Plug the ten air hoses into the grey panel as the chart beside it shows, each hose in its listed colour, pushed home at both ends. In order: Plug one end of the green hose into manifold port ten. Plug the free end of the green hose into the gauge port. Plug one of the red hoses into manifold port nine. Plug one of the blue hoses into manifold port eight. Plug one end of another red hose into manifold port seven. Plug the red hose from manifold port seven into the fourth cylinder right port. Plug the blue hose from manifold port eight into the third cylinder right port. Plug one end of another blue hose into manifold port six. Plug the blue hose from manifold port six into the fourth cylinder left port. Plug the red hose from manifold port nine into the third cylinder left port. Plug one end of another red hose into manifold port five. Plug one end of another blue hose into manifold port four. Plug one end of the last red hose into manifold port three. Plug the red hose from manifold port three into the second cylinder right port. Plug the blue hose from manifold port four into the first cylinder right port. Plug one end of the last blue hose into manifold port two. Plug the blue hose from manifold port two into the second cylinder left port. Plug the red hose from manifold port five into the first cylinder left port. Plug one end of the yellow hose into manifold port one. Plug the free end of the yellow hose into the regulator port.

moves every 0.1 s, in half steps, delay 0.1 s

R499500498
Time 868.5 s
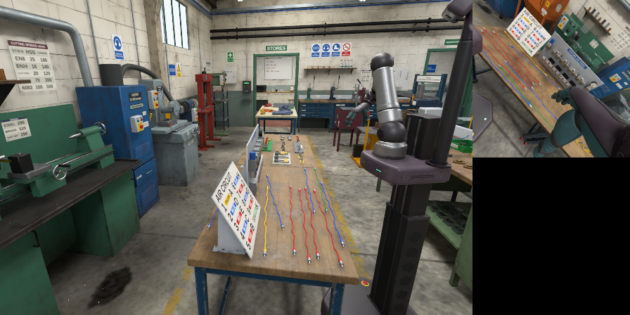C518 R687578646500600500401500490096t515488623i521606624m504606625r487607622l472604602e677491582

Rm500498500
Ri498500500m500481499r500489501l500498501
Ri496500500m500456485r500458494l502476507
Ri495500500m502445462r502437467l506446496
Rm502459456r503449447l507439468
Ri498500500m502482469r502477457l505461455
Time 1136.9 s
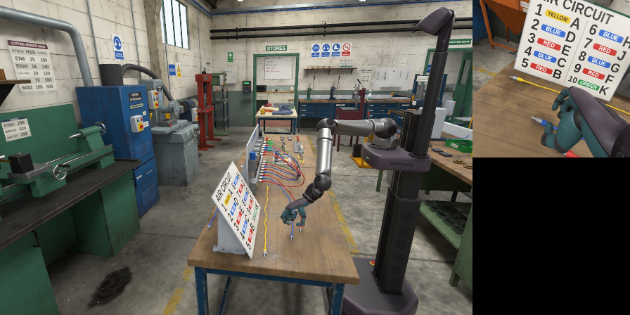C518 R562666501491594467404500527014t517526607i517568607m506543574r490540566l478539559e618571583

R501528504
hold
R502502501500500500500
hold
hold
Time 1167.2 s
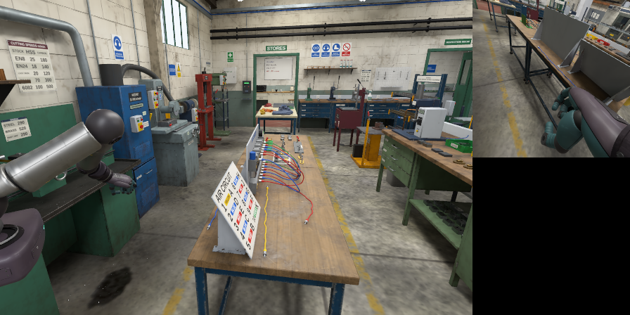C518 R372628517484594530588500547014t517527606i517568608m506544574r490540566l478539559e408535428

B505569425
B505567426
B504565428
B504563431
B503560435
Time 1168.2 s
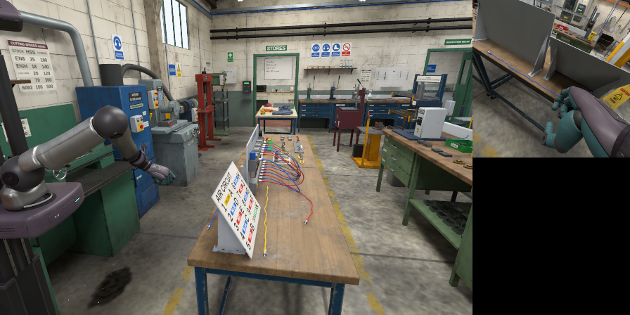C518 R410628541499594534600500503014t517527606i517568608m506544574r490540566l478539559e403535446

B501538459
B501533464
B501528469
B501523475
B500518481
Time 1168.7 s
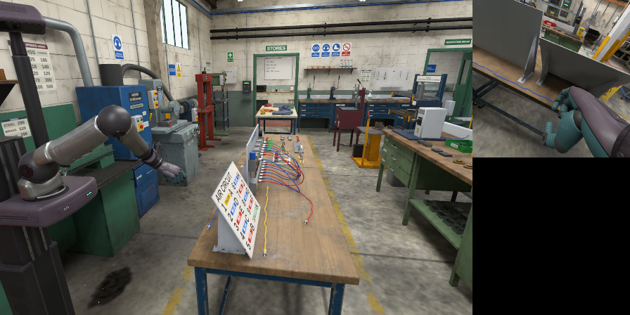C518 R425628544504594534599500488014t517527606i517568608m506544574r490540566l478539559e403535452

B500513486
B500507492
B500503497
B501505500
B502511500
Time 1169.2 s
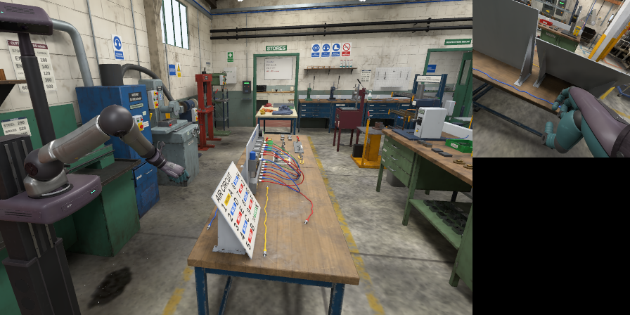C518 R428628545505594534599500484014t517527606i517568608m506544574r490540566l478539559e403535454

B504518499
B505525499
B506533500
B507539500
B508545500
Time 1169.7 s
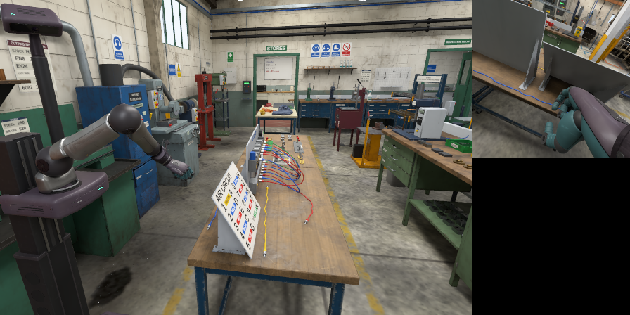C518 R432628556506594534599500484014t517527606i517568608m506544574r490540566l478539559e407535464

B510550499
B511555499
B511559499
B512563500
B513566500
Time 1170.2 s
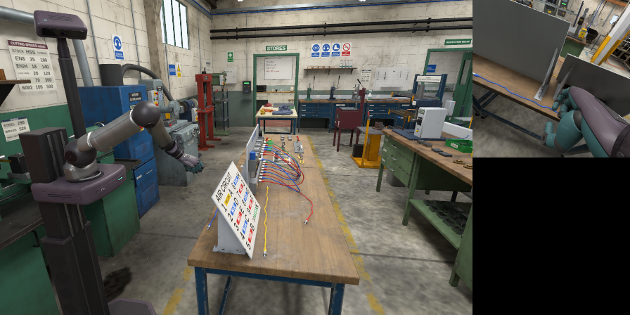C518 R442628582506594534599500484014t517527606i517568608m506544574r490540566l478539559e416535489

B513568499
B513570499
B514571499
B514571500
B514570499
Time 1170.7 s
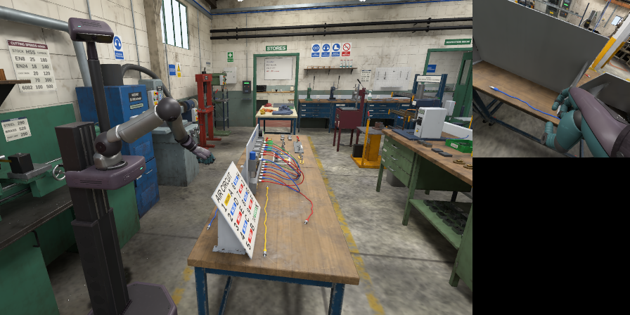C518 R455628616506594533599500483014t517527606i517568608m506544574r490540566l478539559e428535522

B513569499
B513567499
B512565500
B511561500
B511557499
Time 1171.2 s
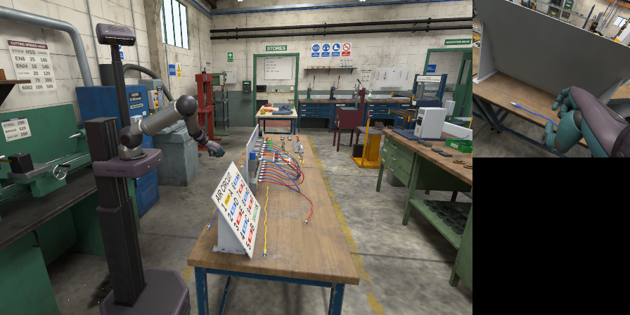C518 R467628649506594533599500483014t517527606i517568608m506544574r490540566l478539559e441535555

B510552499
B509547499
B508541500
B507534500
B505528500
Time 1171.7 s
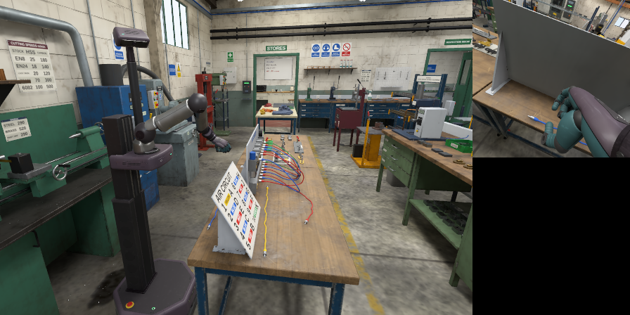C518 R476628673506594533599500483014t517527606i517568608m506544574r490540566l478539559e450535580

B504521500
B503515500
hold
hold
hold
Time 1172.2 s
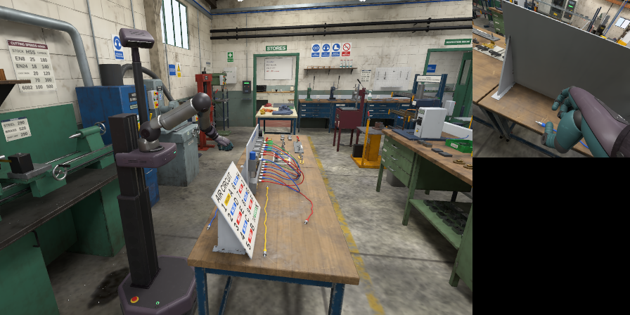C518 R479628680506594533599500483014t517527606i517568608m506544574r490540566l478539559e454535589

hold
hold
R502510499
R506524494
R514550490
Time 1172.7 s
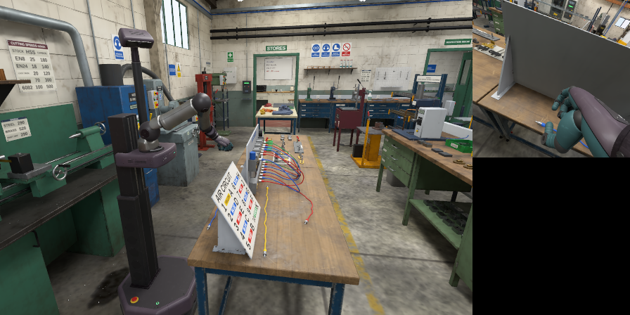C518 R479629680506594533599500483014t517527606i517568608m506544574r490540566l478539559e454535589

R521572487
R529598485e532576503
R533610484
R531616484
R528610487
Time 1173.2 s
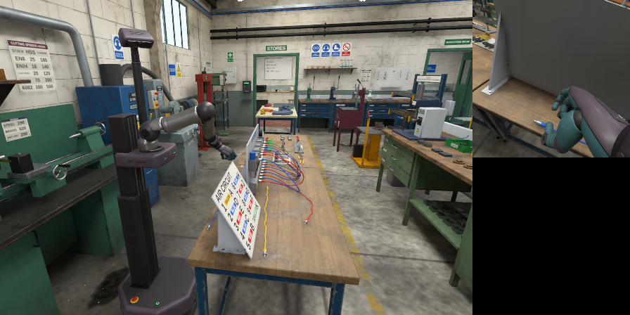C518 R485647677506594533599500483014t517527606i517568608m506544574r490540566l478539559e459546590

R520602490e521582506
R517592493
R513580494
R509568495
R505552496
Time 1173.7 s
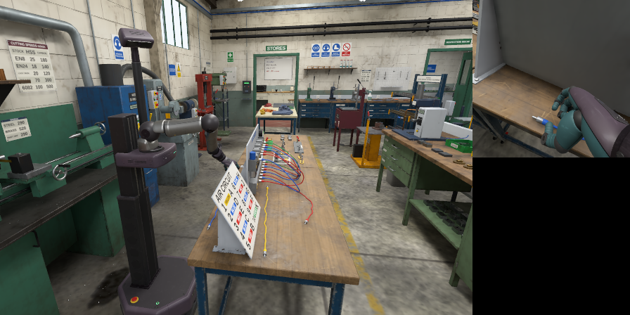C518 R490667676506594533599500483014t517527606i517568608m506544574r490540566l478539559e463563592

R501534498
R501518498
hold
hold
R498498499
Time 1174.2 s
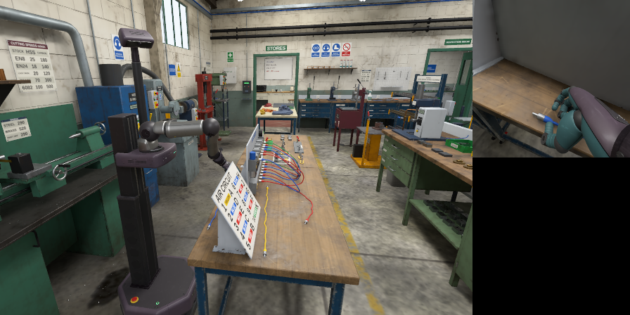C518 R491673676506594533599500483014t517527606i517568608m506544574r490540566l478539559e464568594

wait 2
R499502502500498500500t500502499i500498499
R500508506t500507498i501493497m500500498r500501498l501500499
R501518510t500503499i500497499m499500500r500500499l501500500
R504524511500498500500t501508498i501493498m500500498r500500498l500500498
R500526508t500499501i500500501m500500501r500500501l500500501e502532506
R499526504t501504499i501495499m500500499r500500498l500500499e502530501
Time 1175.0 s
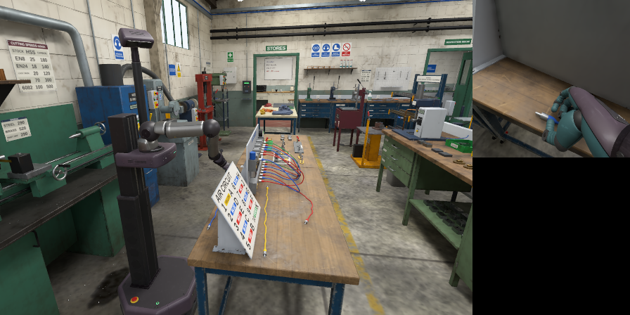C518 R491676678505594533599500484004t518533604i518562606m506544572r490540565l479539558e464570595

R498522499t499496502i499503502m500500502r500500501l500500502e501522502
R499516498t500496501r500500501l500500501e501514504
hold
hold
Ri500502501
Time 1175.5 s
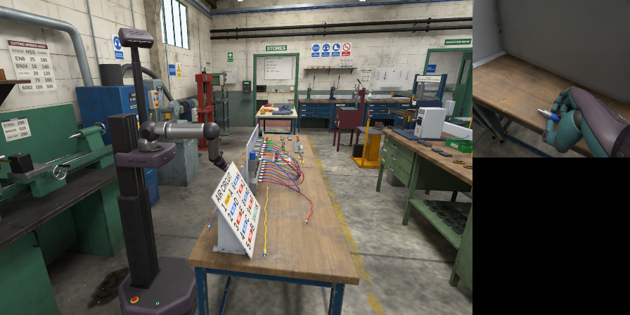C518 R491680678505594533599500485008t518530605i518563607m506544574r490540566l478539560e464574596

Rt500499502
Rt500498502i500503501
Ri499503501
hold
Rt500504501i500496501
hold
Rt500504500i501495500
Ri501495500
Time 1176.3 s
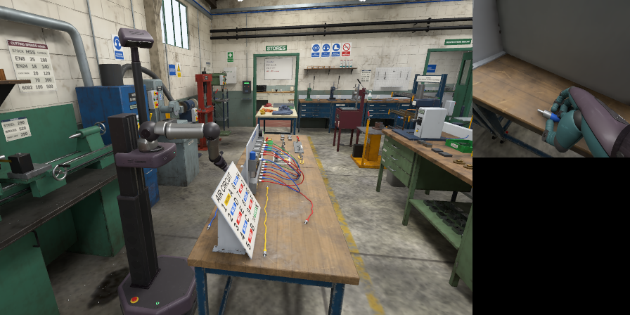C518 R491680678505594533599500485006t518532607i518563608m506544574r490540566l478539560e464574596

Ri500495500
Rt500500499i500497499
Rt501509495i502491494m500500497r500500498l501500498
Rt502517490i504485489r500500497
Rt502519489i504483489m500500497l501500497
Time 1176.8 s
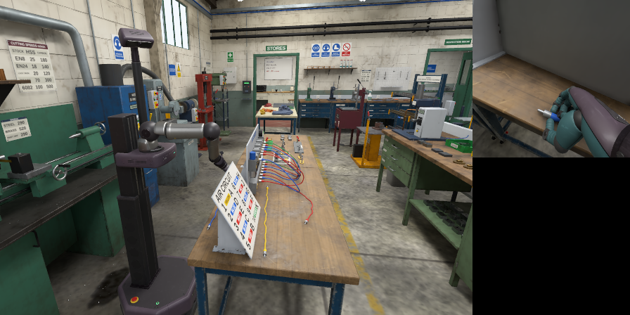C518 R492680678505594533599500485002t518533605i519558607m506544574r490540566l479539559e464575596

Rt502519490i504482490m500500497r500500497
Rt501517492i503484492m500500497r500500497l501500497
Rt502518490i504483490m500500497r500500497
Rt502519489m500500497r500500497l500500498
R498502499m500500497r500501497l500500498
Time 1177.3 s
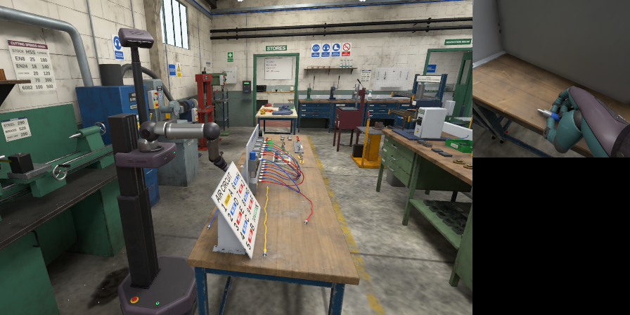C518 R491680678505594533599500485001t518535605i519557607m506544569r490540561l479539555e464575596

Rm500500497l500500498
hold
Rm500501497r500501498l500501499
hold
hold
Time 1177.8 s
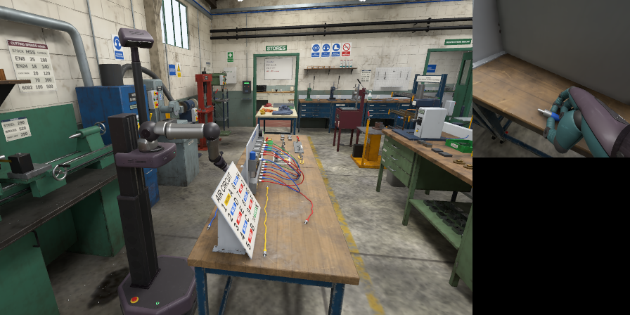C518 R491680678505594533599500485000t518535605i519557607m507544564r490541558l479540552e464575596

R498492499t503521487i505480487r499501499l500501499
R497482497
R498458499502500499500t503522486i505480486r499501499l500501499
R498436499t502518489i504483489r500501499l500501499
R498412499505502496500t502514492i503486492m500501498r500501498
R496396501510506491500t501509495i502490495l500501499e492440473
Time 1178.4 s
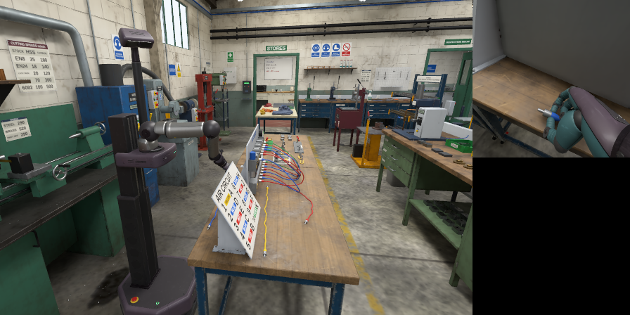C518 R491675678505594534599500484001t518535605i519557607m507545563r490542556l478542551e464570595

R496384501516510485500i502491495m500500499r500501499e489448466
R495376504523514480500t501511494i502489494m500500501r500501500e488458462
R495372506528518477500t501513493i502487492r500500501l501500501e489464464
R494370506534520473500t501515491i503485490m500500501
R494370506535520471500t502518490i503483489
